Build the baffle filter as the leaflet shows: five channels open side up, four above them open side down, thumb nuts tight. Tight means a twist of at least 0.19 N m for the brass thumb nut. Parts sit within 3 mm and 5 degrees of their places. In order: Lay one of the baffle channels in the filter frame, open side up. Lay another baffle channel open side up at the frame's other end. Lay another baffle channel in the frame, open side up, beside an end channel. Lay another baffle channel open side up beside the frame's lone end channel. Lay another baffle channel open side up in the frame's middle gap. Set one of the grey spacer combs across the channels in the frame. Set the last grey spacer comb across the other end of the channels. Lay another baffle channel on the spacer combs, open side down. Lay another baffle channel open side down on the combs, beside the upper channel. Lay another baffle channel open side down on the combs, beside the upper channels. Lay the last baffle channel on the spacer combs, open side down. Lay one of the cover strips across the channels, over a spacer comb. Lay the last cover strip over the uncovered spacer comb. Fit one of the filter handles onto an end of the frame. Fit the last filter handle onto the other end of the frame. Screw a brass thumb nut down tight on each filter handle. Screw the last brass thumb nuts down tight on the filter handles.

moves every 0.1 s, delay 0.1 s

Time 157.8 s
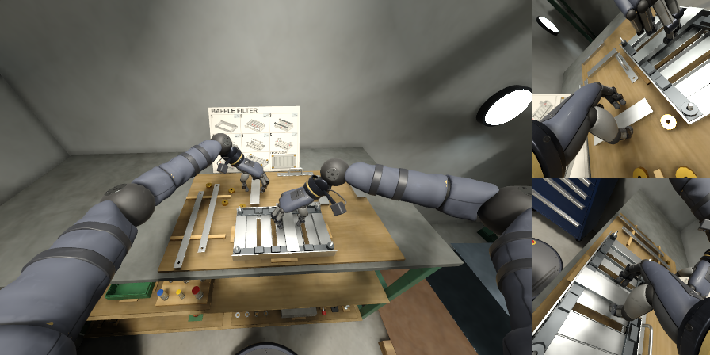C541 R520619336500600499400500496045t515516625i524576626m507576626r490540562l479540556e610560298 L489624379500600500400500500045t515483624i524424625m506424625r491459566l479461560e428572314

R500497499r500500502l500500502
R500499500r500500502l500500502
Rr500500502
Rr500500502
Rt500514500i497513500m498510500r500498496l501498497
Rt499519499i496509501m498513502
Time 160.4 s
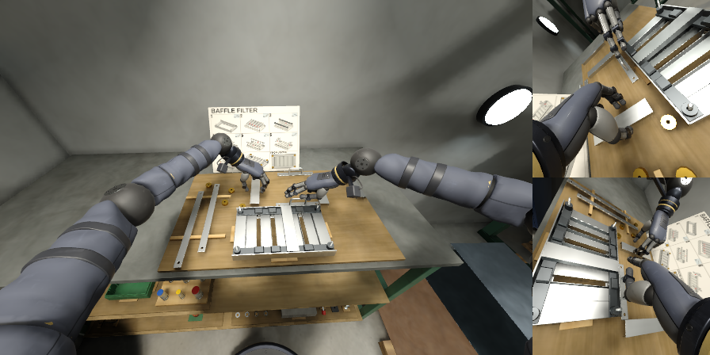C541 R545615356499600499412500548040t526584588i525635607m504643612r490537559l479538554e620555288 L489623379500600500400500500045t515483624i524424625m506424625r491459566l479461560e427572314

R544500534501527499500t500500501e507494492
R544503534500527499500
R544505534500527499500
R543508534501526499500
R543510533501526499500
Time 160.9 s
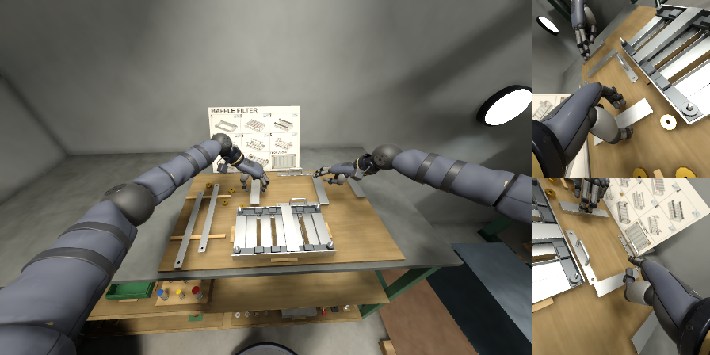C541 R569617374499600499447500585040t526584589i525635606m504642612r490537559l479538554e622554287 L489624379500600500400500500045t515483624i524424625m506424625r491459566l479461560e428572314

R542511532500526499500e493500509
R540512531501525499500e491501510
R535511529501522499500e489501513
R528511523500518499500
R520507517501513499500
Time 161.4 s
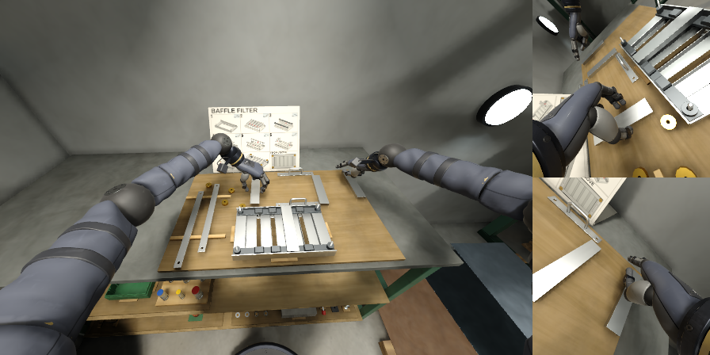C541 R590623390500600499487501599040t526584589i525636606m504642612r490537559l479538554e617555292 L489623379500600500400500500045t515483624i524424625m506424625r491459566l479461560e427572314

R513505511501508500500
R507503506500504500500
R502501502500502499500
hold
hold
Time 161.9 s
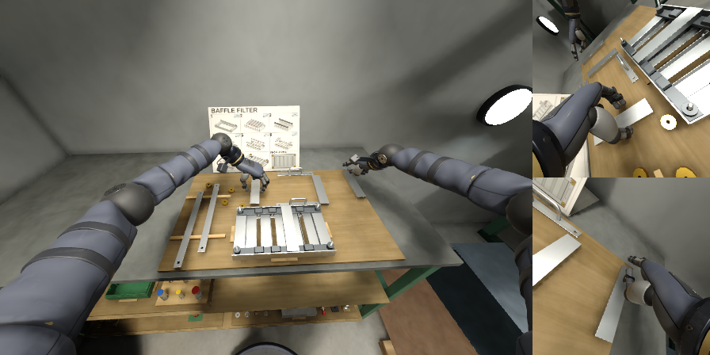C541 R594624393500600500496500600040t526584589i525636606m504642612r490537559l479538554e615556294 L489623379500600500400500500045t515483624i524424625m506424625r491459566l479461560e428572314

hold
R500504500
R500508500
R499511500
R499512500
R500511499
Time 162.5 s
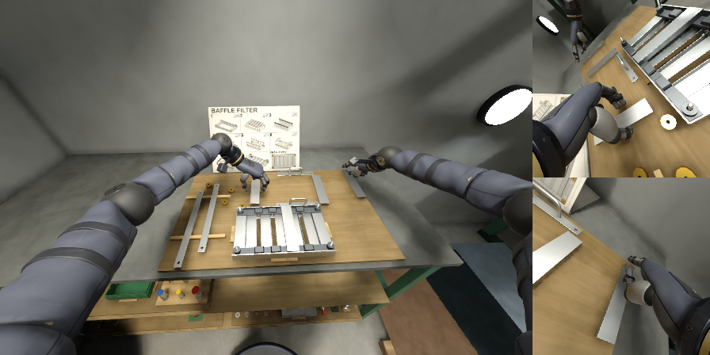C541 R594628393500600500496500600040t526584589i525636606m504642612r490537559l479538554e614558295 L489623379500600500400500500045t515483624i524424625m506424625r491459566l479461560e428572314

R501508499
R501504496
R500502493
R500501489m500498502
R500500485m500497503
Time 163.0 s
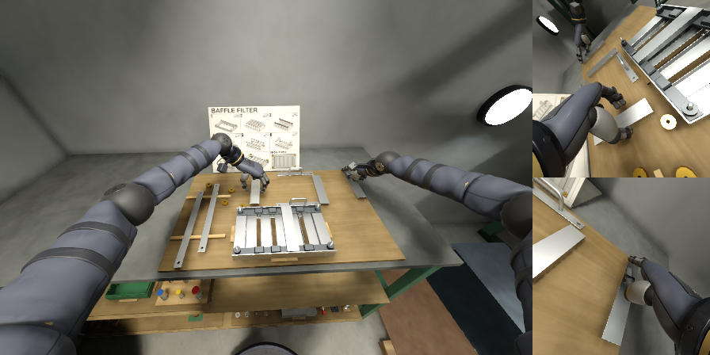C541 R594631391500600500496500600041t526584589i525636606m504644611r490537559l479538554e616559293 L489623379500600500400500500045t515483624i524424625m506424625r491459566l479461560e428572314

R501500483m500496504
R501500484m500496504
R501500485t500500501m500497503
R501500484m500499501
R500500484m500501498
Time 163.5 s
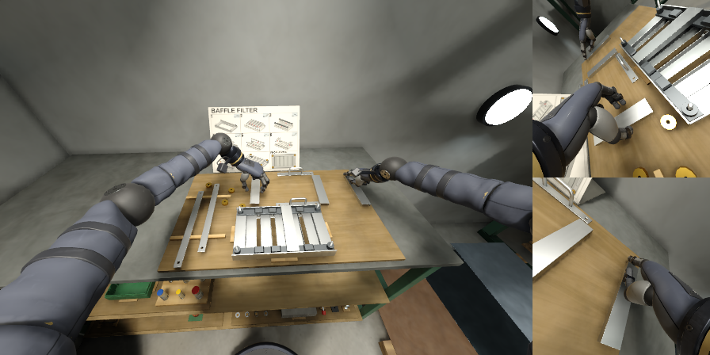C541 R594631383501600500496500600039t526584589i525636606m504640614r490537559l479538554e622557286 L489623379500600500400500500045t515483624i524424625m506424625r491459566l479461560e428572314

R501500484m500504496e508496490
R501500484t500500499m500504495e508494489
R500499484m500502498
R500500484m500499500
R500500485m500498502
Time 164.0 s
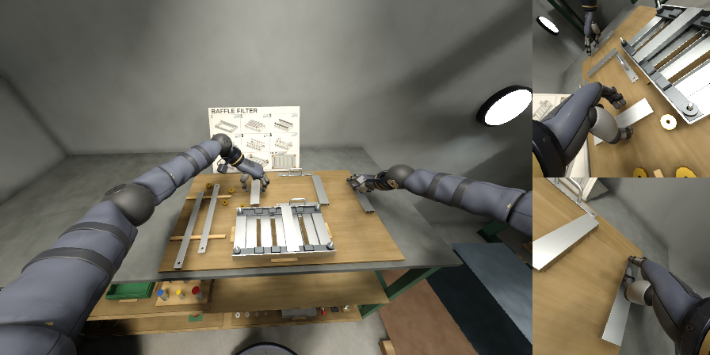C541 R594632374500600500496500600041t526584589i525636606m504644610r490537559l479538554e627556280 L489624379500600500400500500045t515483624i524424625m506424625r491459566l479461560e428573314

R501500484
R501500485m500498503
R500500487t500500501m500496505
R500499491
R500497495m500496504
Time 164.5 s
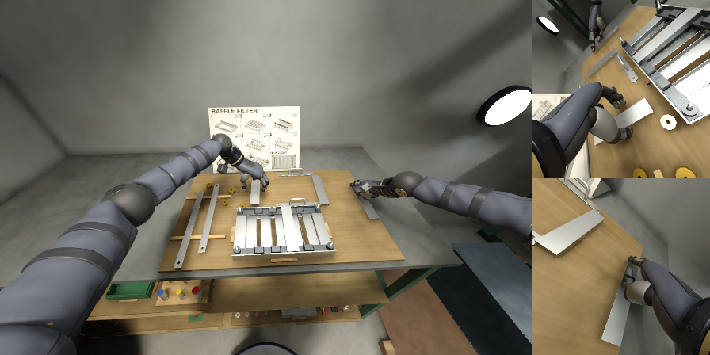C541 R595632366500600500496500600040t526584589i525636606m504642613r490537559l479538554e630556274 L489624379500600500400500500045t515483624i524424625m506424625r491459566l479461560e428573314

R500494499m500499500
R500488500m500504496
R500484500m500504496
R500487500t500500499m500502497
R500492500
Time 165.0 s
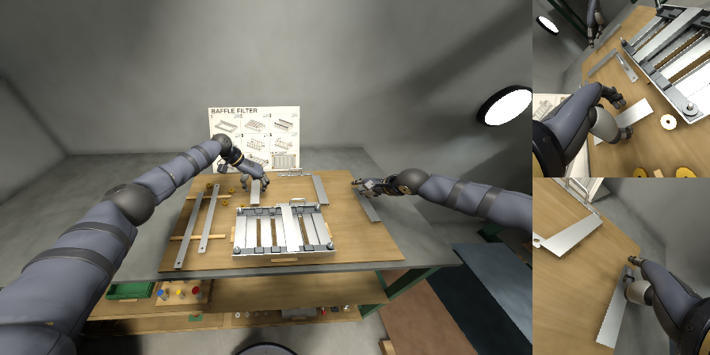C541 R595626366500600500496500600041t526584590i525636606m504643612r490537559l479538554e631555272 L489624379500600500400500500045t515483624i524424625m506424625r491459566l479461560e428572314

R500495500
hold
hold
hold
Rt493463530i499462519m502455514r500503507l500501503
Rt489418536i499469518m502465513
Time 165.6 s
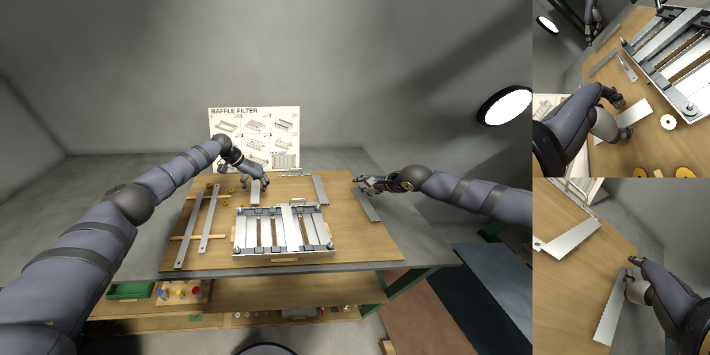C541 R595625366500600500496500600040t526583589i525635606m504642612r490537559l479538554e631554272 L489624379500600500400500500045t515483624i524424625m506424625r491459566l479461560e428572314

Rt491414530i499478513m502476509
Ri499495503m500496501l501500502
Rt499472498i500497502
Rt499487497i500498501l500500502
Rm500499500
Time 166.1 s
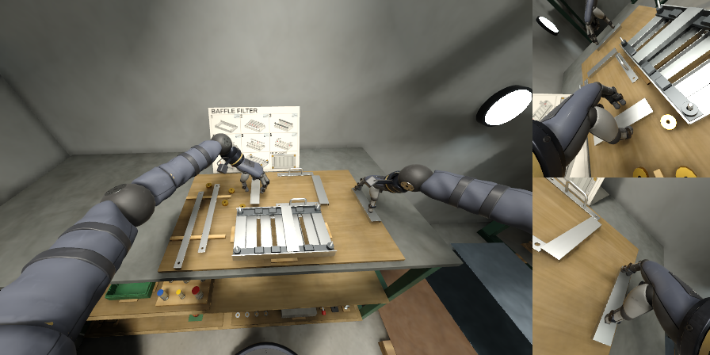C541 R595625366500600500496500600096t516494625i524605625m506607625r490540566l479539558e631555272 L489624379500600500400500500045t515483624i524424625m506424625r491459566l479461560e428572314

hold
hold
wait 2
R500500500500499500500t500502500i500499500m500498500
R500499499500496500500t500514501i500491501m500490500
R500498499500492500500t500517501i500487501m500487500
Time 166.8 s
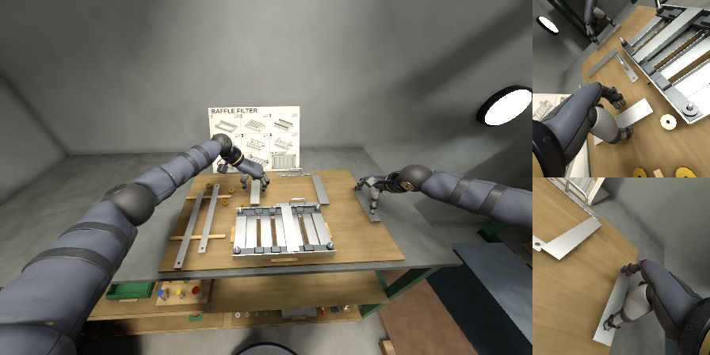C541 R595625366500600500495500600096t515490623i524604625m506605625r490540566l478539559e631555272 L489624379500600500400500500045t515483624i524424625m506424625r491459566l479461560e428573314

R501496499500484500500t500515501i500487500m500487500
R502495498500477500500t500513500i500489500m500487500
R502495498500473501500t500513500i500488500m500488500
R502497498500470501500t500506500i500487500m500488500
R502498498500469500500t500504500i500494500m500495500
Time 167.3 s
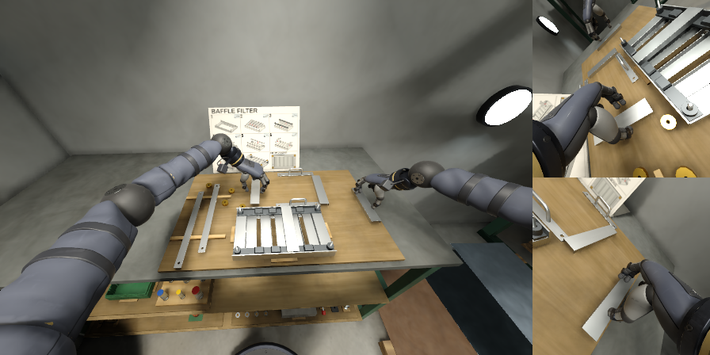C541 R596623365500600500458500591056t515513624i524584625m506585625r490540566l478539559e631555271 L489624379500600500400500500045t515483624i524424625m506424625r491459566l479461560e428573314

R501499498500469500500t500503500i500495500m500495500
R501500497500469500500m500496500e493504514
R501500497500468500500t500505500i500496500r500500499l501500499
R502499498501468500500t500501500i500499500r499500500l501500500
R502501498500469500500t501507499i500496499m500497499r500500499
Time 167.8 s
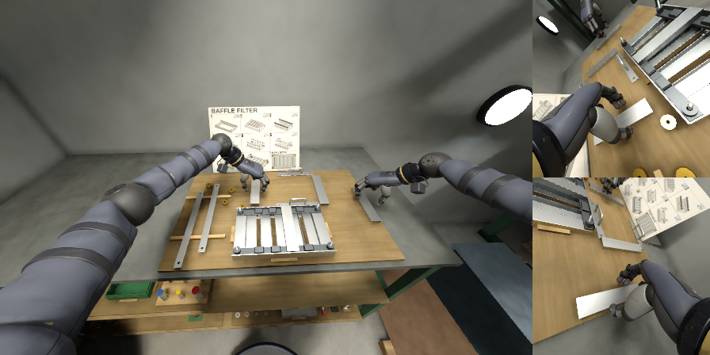C541 R597622364500600500415500552044t515518624i524576625m506577625r490540566l479539559e627559278 L489624379500600500400500500045t515483624i524424625m506424625r491459566l479461560e428572314

R502502498500471500500t500499500i500501500m501500500r500500501
R501502498500472500500m500501500
R501503498500477500500
R501503498500482500500
R501502499500488499500
